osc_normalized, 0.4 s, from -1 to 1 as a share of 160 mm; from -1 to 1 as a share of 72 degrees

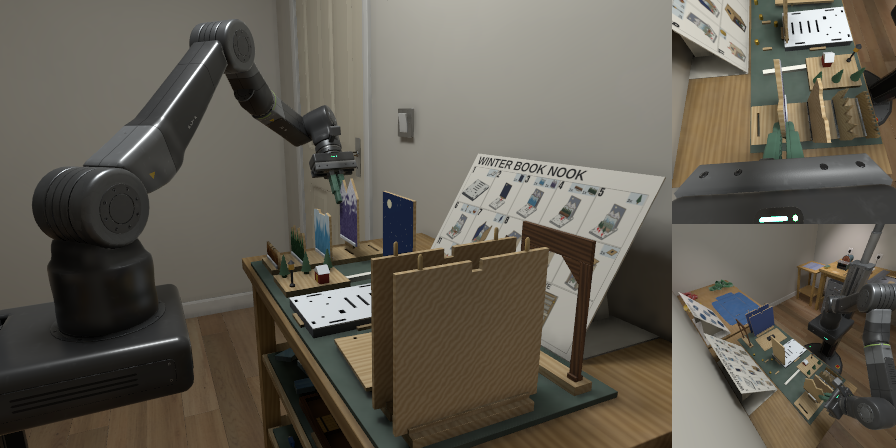R 587 294 153, -1 -57 -82, -100 1 0, 5. Base. Camera 143 -770 377, 36 90 -24, 92 -38 -3

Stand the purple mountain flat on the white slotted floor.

[-0.131, -0.486, 0.061, 0.000, 0.000, 0.000, 0.99, 0.000, 0.000, 0.000]
